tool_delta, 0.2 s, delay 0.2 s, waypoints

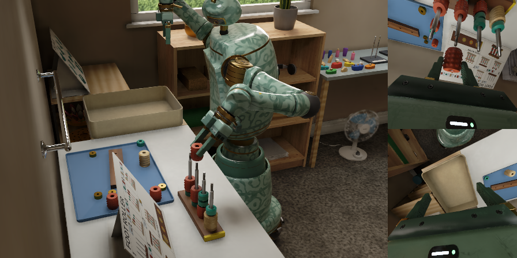R -118 522 1848, -1 100 0, 16 0 -99, 110. L 17 686 1149, -62 75 -24, 36 0 -93, 42. Base. Camera 933, 0 47 88, 100 -1 0

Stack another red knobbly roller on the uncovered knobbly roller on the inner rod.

R500500500499501501500 L505500506500500500490 B500500500
